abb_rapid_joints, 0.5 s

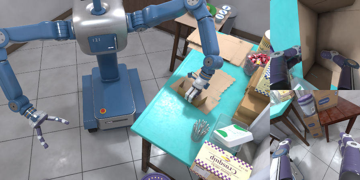R joints 133 52 102 60 -34 -41, 589 -301 677, 59 65 -48, 63 -74 -24, 126, tips 0 -75 146, 12 74 147, -12 74 147. L joints 152 56 92 -26 -48 -75, 541 417 716, 24 -39 -89, -46 76 -45, 25, tips 0 22 127, 12 -20 129, -12 -20 129. Torso joints 467. Camera 1124 27 1618, -61 9 -78, 17 98 -2
T_ROB_R: MoveAbsJ [133.5,52.3,101.7,59.9,-34.3,-40.7], vmax, fine, tool0;
T_ROB_R: g_MoveTo 126.1;
T_ROB_R: Set_thumb [0.0,-74.9,145.6];
T_ROB_R: Set_index [11.5,73.6,146.7];
T_ROB_R: Set_middle [-11.5,73.6,146.7];
T_ROB_L: MoveAbsJ [151.6,55.7,91.8,-26.0,-48.2,-75.3], vmax, fine, tool0;
T_ROB_L: g_MoveTo 24.8;
T_ROB_L: Set_thumb [0.0,22.2,127.0];
T_ROB_L: Set_index [11.5,-19.7,129.1];
T_ROB_L: Set_middle [-11.5,-19.7,129.2];
Set_torso [466.6];

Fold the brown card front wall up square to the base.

T_ROB_R: MoveAbsJ [133.6,52.3,101.9,59.8,-34.2,-40.7], vmax, fine, tool0;
T_ROB_L: MoveAbsJ [147.3,42.6,92.3,-26.1,-47.4,-68.1], vmax, fine, tool0;
T_ROB_L: g_MoveTo 37.3;
T_ROB_L: Set_thumb [0.0,27.3,129.6];
T_ROB_L: Set_index [11.5,-26.5,130.3];
T_ROB_L: Set_middle [-11.5,-26.3,130.5];
